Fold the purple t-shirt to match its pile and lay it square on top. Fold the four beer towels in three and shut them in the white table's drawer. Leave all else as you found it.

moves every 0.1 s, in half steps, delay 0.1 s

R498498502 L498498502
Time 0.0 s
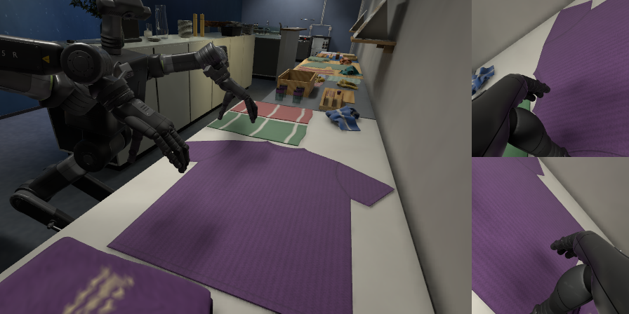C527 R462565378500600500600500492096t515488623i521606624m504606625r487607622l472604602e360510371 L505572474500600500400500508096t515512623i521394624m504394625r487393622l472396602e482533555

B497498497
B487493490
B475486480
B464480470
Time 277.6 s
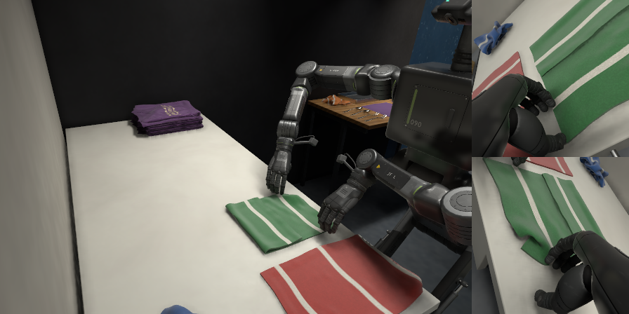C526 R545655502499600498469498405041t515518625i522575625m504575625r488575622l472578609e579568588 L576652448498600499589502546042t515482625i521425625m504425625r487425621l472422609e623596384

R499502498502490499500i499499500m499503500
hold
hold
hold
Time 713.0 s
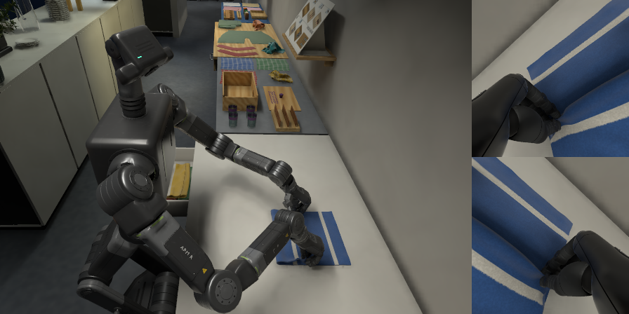C538 R568727405494600500600506505000t515540626i520554627m501552626r487547622l472549610e492677345 L568727454495600499400495496000t515462625i521447626m501450626r487453622l473451609e486683505

R496488500501500494500 L493488501501500494500e498498510
R493482501500500489500 L491484500500500489500
R491480500500502485500 L491482500501500487500
R488478501501500483500 L486480498501500483500
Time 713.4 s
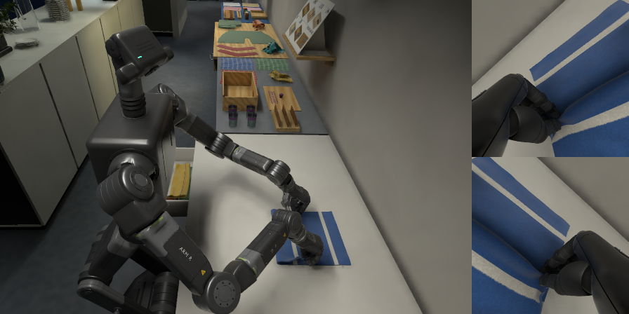C538 R567725405499600500600501505000t517540626i522555627m502550625r487547622l472549610e491678343 L567725454499600500400499496000t515462625i521447626m502450626r487453622l473451609e485683507

R487478501500500480500 L483478499502500481500
R487478501501500478500 L482480501500500480500t505462480
R487484501500500480500 L484482502500500480500
R489486500501500483500e485504485 L485486500501500483500i498523489
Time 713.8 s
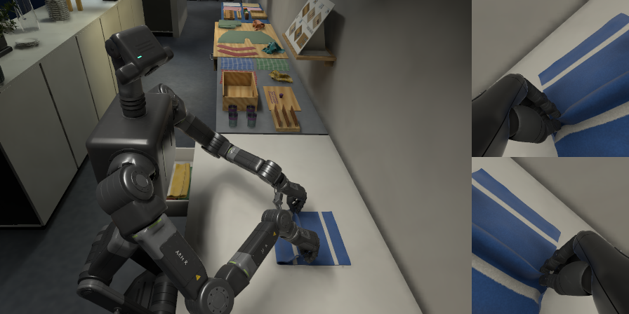C538 R565721405513599501599487504000t517541626i522555627m502549625r487547622l472549610e487680340 L565721454512599501401512496000t515461625i521447626m502450626r487453622l473451609e480685510

R489490500500500485500 L487490499502500486500
R493492501500500489500 L489494500500500489500
R494496499501500494500 L491496500499500493500
L496496500500500496500
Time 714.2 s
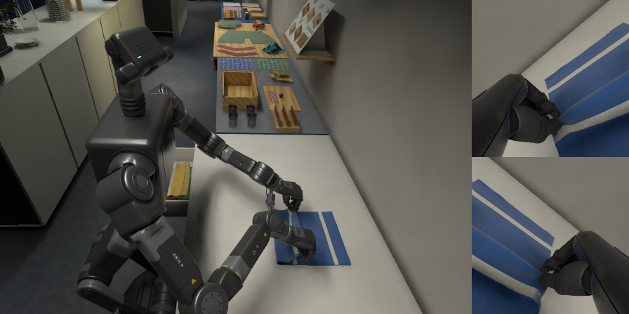C538 R564719405523597501597477504000t517541626i522555627m502549625r487547622l472549610e484681337 L563719454522597501403522496000t515461625i521446626m502450626r487453622l473451609e477687512

hold
hold
hold
R497494501 L496496500
R496492500 L493492501
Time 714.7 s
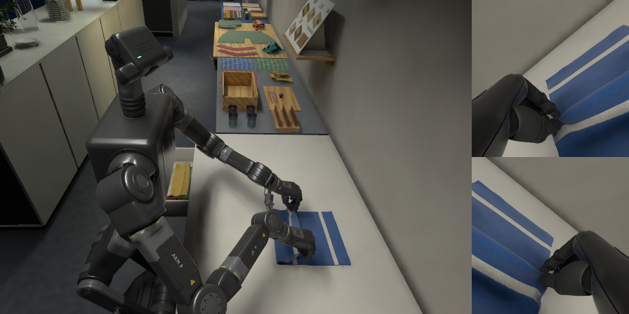C538 R564719405524597501597476504000t517541626i522555627m502549625r487547622l472549610e483681337 L563719454524597501403524496000t515461625i521446626m502450626r487453622l473451609e476687513

R493488501499500497500 L490490502
R489486500 L488488501
R487484501 L485486500499500497500
R485482500 L481482498
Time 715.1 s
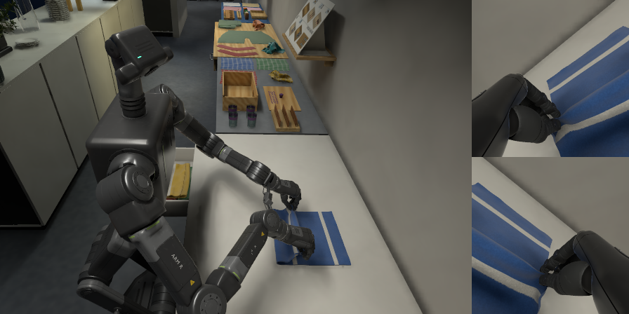C538 R563717405525597501597475504000t517541626i522555627m502549625r487547622l472549610e483681336 L561717454524597501403524496000t515461625i521446627m502450626r487453622l473451609e475687513

R483482499499500497500 L480482500499500497500
R480484500 L480482500502500496500
R480484500500500496500 L478484499502500496500e495498511
R478484499500500496500 L477484498500500496500
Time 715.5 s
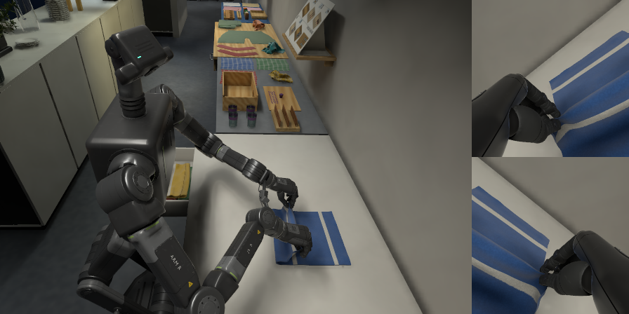C538 R560714405526596501596473504000t517541626i522556627m502549625r487547622l472549610e482681335 L558714454526596501404527496000t515461625i521446627m502450626r487453622l473451609e473688515

R476486500500500496500 L476484500500500496500
R473486501500500496500 L473486501500500496500
R476488500501500494500 L476488500500500496500
R480490500501500494500 L480490500501500494500
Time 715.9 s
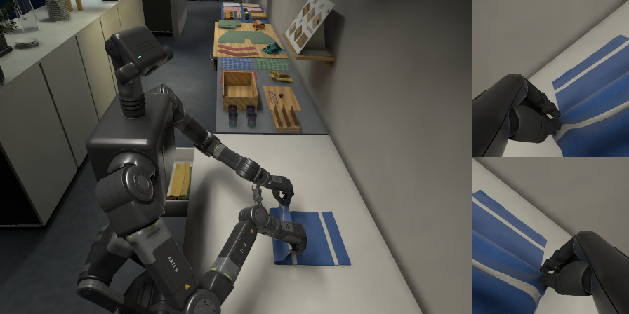C538 R555711404530595501595470504000t517541626i522556627m502549625r487547622l472549610e479681333 L553711454530596501405530496000t515461625i521446627m502450626r487453622l473451609e471688517

R491498500499500493500 L492498499501500494500
R503504499499500493500 L502506501501500492500
R513512501501500492500 L513512501500500491500
R517516501501500492500e499500502 L517516501500500491500
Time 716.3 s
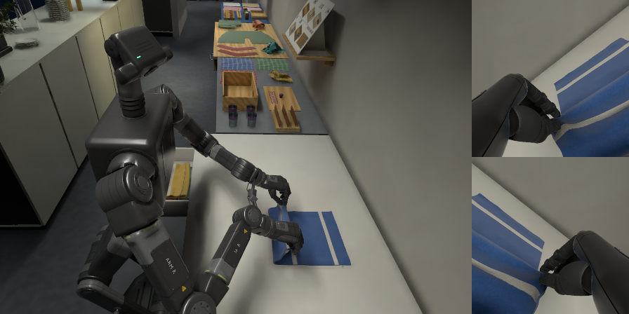C538 R553710404534594501594466504000t517541626i522556627m502549625r487547622l472549610e477682332 L551711453534594502406534496000t515461625i521446627m502450626r487453622l473451609e469689517

R519518502501500494500 L519518502501500494500
R518518499499500493500 L517520501501500494500
R515520500501500494500 L515518500
R513518501501498494500 L512518499500500496500
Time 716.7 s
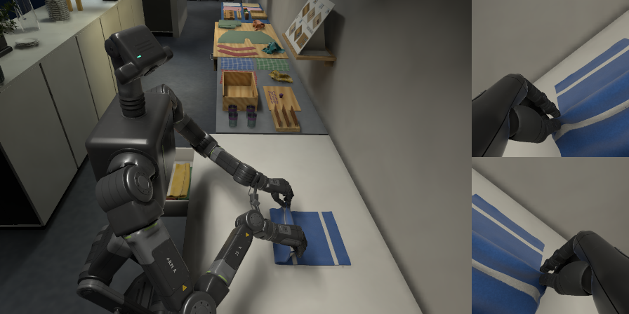C538 R557714404539592501592461504000t517541626i522556627m502549625r487547622l472549610e477683333 L555714454539592502408539496000t515461625i521446627m502450626r487453622l473451609e468690517

R511512500 L511514500500500496500
R506510501499500497500 L508512501500500496500
R505508502 L505508502
R504506502501500498500 L502506501
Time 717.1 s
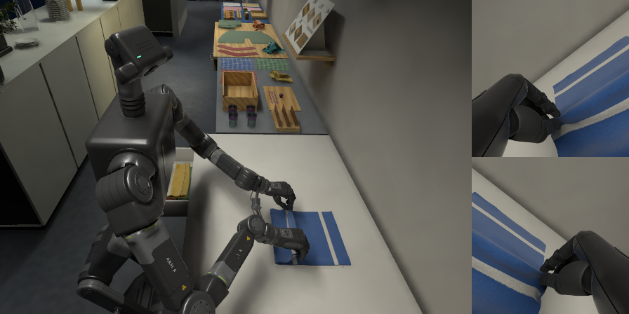C538 R560718404542591501591458504000t517542626i522556627m502549625r487547622l472549610e476684334 L558718454542591502409542496000t515461625i521446627m502450626r487453622l473451609e468690516

L502502501
hold
hold
hold
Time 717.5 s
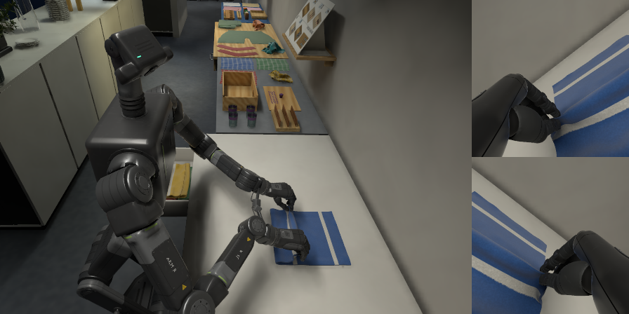C538 R561719405542591502591458504000t517542626i522556627m502549625r487547622l472549610e476684335 L558719454542591502409542496000t515460625i521446627m502450626r487453622l473451609e468691515

hold
Rt503538480i497475489 Lt505464481i498523489
Rt501525488i498484493m502498497r499507501l499506501 Lt503475489i499514494m503504497r500494501l498494501
Rt499499497i499502498m502513500r499516501l498515501 Lt501500497i500495499m502488500r499487501l498485501
Rt499483499i499514499m501520500r500523500l500521500 Lt500517500i500485500m501481500r499477501l499478501
Rt498477499i498517498m501520500r500517500l501520499 Lt499521500i499482499m501479500r500483500l501479499
Rt499478500i499516498m501516500r501508499l502511499 Lt499520501i499484499m501485500r502492499
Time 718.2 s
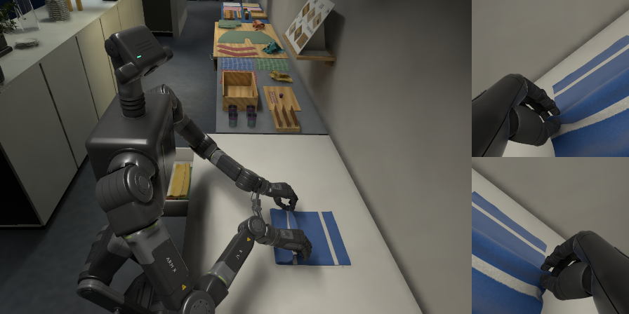C538 R561719405542591502591458504006t516539624i522560626m503560625r487561623l471563611e476684334 L558719454542591502409542496007t516462623i521441626m503440625r486440623l471437610e468691515

Rt499490500i500507499m501506500r501506499l501506499 Lt500508500i500493499m501494500r501494499
Rt500498500i500501500 Lt500501500i500499500
Rm500499501r500503500 Lm500501500
hold
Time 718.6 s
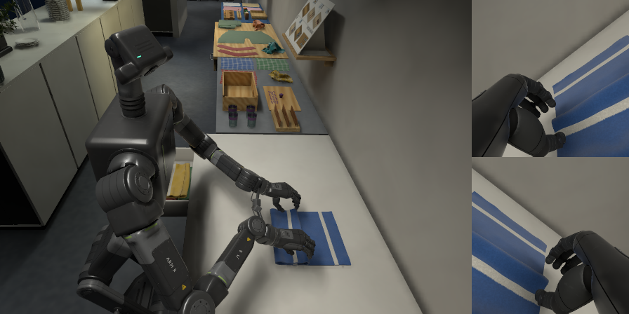C538 R561719405542591502590458504040t515519624i521575625m504574625r488573621l472575609e476684334 L558719454542591502409542496039t515480624i521426625m504426626r488428622l472424609e468691515

Rt500501500
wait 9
R504494500499500502500 L504494500499500502500
R512488499500500504500 L511486500498500504500
R521480498500500509500 L521480503499500508500
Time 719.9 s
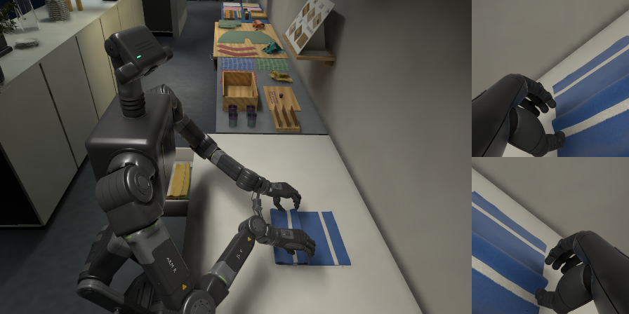C538 R561718404541591502591459504038t515521624i521573625m504573626r487573622l472575609e477684335 L559718454541591502409541496037t515479624i521427626m504427626r487427622l472424609e468690515

R527478499499500513500 L526478505500500511500
R538480499498502514500 L537480506500500515500e544478495
R544488500499502517500 L544486504499500517500e549474489
R549492502501500518500 L549490502499500517500e549474483
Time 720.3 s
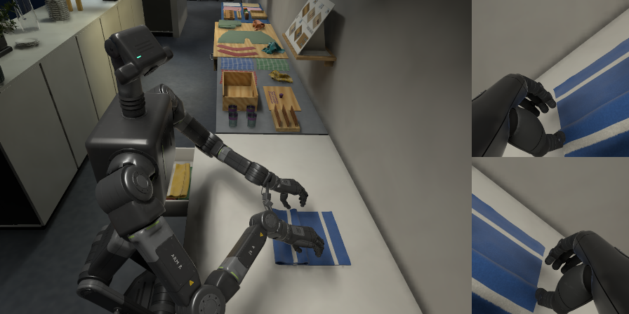C538 R568715404533594501594467504038t515521624i521573625m504573626r487573622l472575609e483681336 L565715455533594501406533496037t515479624i521427626m504427626r487427622l472424609e474687515

R552494501499500517500 L552494501499500517500
R552496501500500515500 L552496501500500515500
R554496502500500515500 L552496501500500515500
R552496501500500515500e543470530 L552496501500500515500
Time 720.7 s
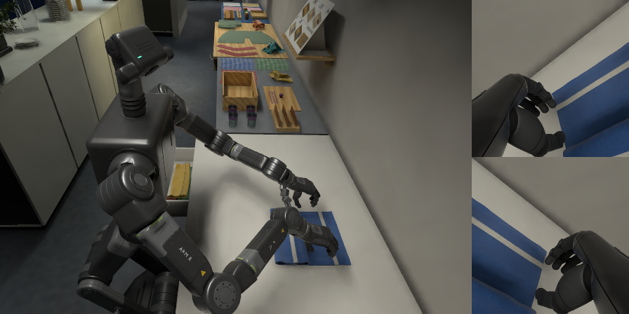C538 R578714405521598500598479504038t515521624i521573625m504573626r487573622l472575609e492676342 L576714455521598501402521496037t515479624i521427626m504427626r487427622l472424609e484682510

R552496501500500515500 L554496502500500515500
R552500501499500513500 L554500502499500513500
R553504504499500513500 L552504501499500513500
R549508502500500511500 L549510502500500511500
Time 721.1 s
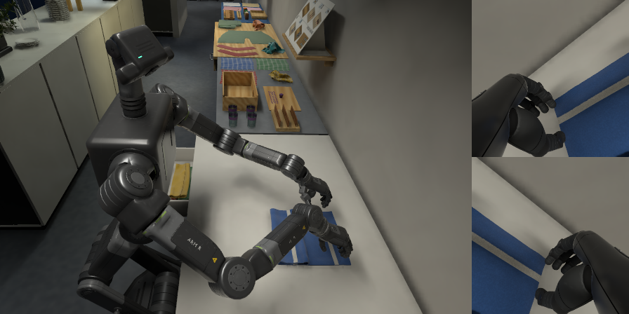C538 R590715405510599500599490504038t515521624i521573625m504573626r487573622l472575609e500670349 L587715455510599500401510495037t515479624i521427626m504427626r487427622l472424609e494676503

R548512502500500509500 L548512502500500509500
R537516501499500506500 L536516503499500506500
R526516501500500504500 L525516503500500504500
R515516500 L514516502
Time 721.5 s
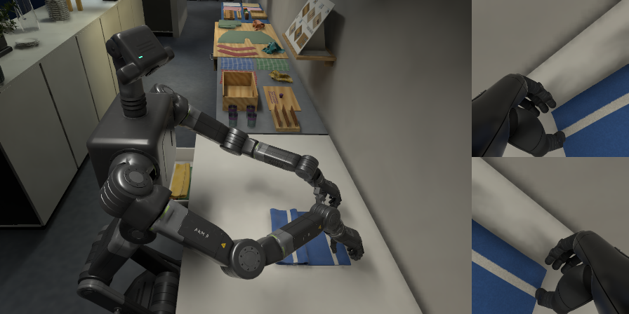C538 R599718406503600500600497504038t515521624i521573625m504573626r487573622l472575609e506666359 L596718456503600499400503496037t515479624i521427626m504427626r487427622l472424609e501669495

R509512500 L509512500
R504506502 L503508499
hold
hold
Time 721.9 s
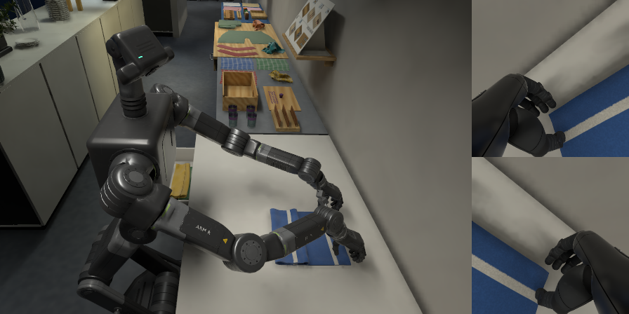C538 R601721406502600500600498504038t515521624i521573625m504573626r487573622l472575609e508665363 L598721456503600500400503496037t515479624i521427626m504427626r487427622l472424609e502668492

hold
R498510499 L504510502
R501522498 L508522501
R500528500 L507528499
R500526500 L503526499500500500500
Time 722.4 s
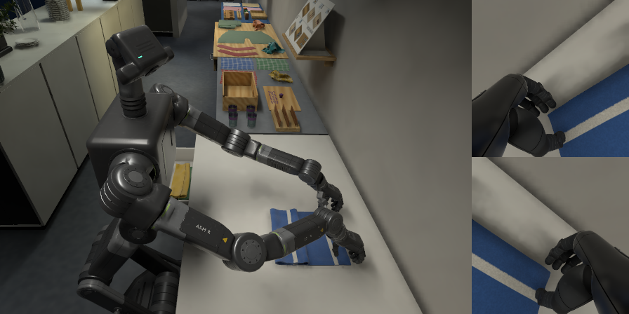C538 R601724405502600500600498504038t515521624i521573625m504573626r487573622l472575609e507665364 L599724456502600500400502496037t515479624i521427626m504427626r487427622l472424609e503667490

R498516499 L497516501
hold
hold
hold
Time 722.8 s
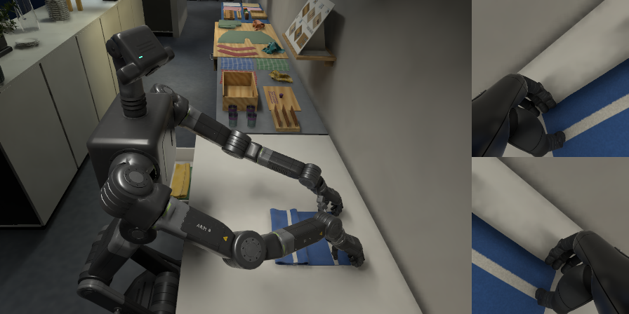C538 R601728405503600500600497504038t515521624i521573625m504573626r487573622l472575609e507666366 L600728456502600500400502496037t515479624i521427626m504427626r487427622l472424609e503667488

hold
R497500501 L498498499
R497502501 L498500499
R497502501 L498502499
R498502499 L497502501
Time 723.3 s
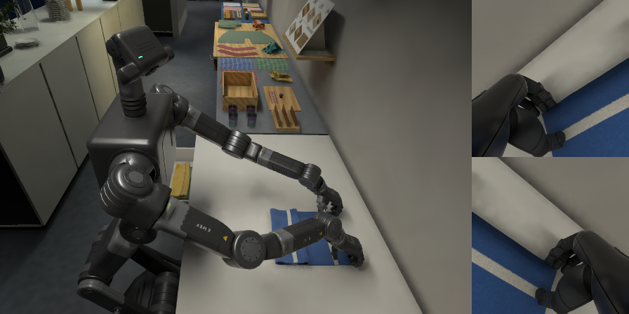C538 R601728406503600500600497504038t515521624i521573625m504573626r487573622l472575609e507666366 L600728456502600500400502495037t515479624i521427626m504427626r487427622l472424609e503667487

R497504501 L497502501
R497504501 L497504501
R497504501 L497504501
R498504499 L497504501
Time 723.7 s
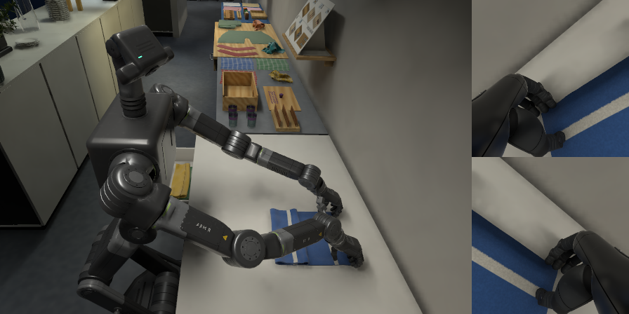C538 R601729406503600500600497504038t515521624i521573625m504573626r487573622l472575609e507666367 L600729456503600500400503496037t515479624i521427626m504427625r487427622l472424609e503667487

hold
hold
Rt500504501i500496501m500494500r500495500l500495500 Lt500495500i500506500m500505500r500505500l500505500
hold
R496504498i500495500m500494500r500495500l500495500 Li500506500m500505500r500505500l500505500
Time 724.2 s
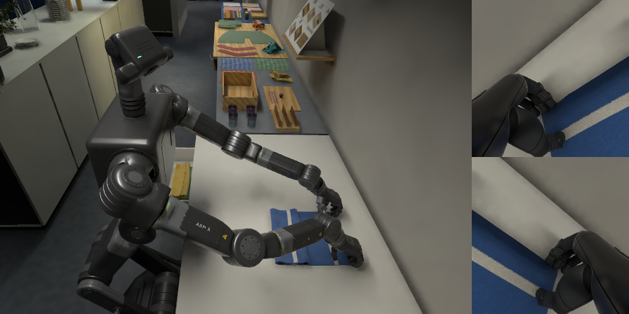C538 R601729406503600500600497504037t515521624i521573625m504572626r487572622l472574609e507666368 L600729456503600500400503496036t514479624i521428626m504428625r487428622l472425609e503667486

Rt501507500i500493500m500494500r500495500l500495500 L499506502t501495500i500506500m500505500r500505500l500505500
Rt501507500i500493500m500494500r500495500l500495500 Li500506500m500505500r500505500l500505500
Rt501508500i500494500m500494500r500495500l500495500 L497504501t501495500i500506500m500505500r500506500l500505500
Rt500507499i500493499m500494499r500495500l500495500 Lt500495500i500507500m500505500r500506500l500505500
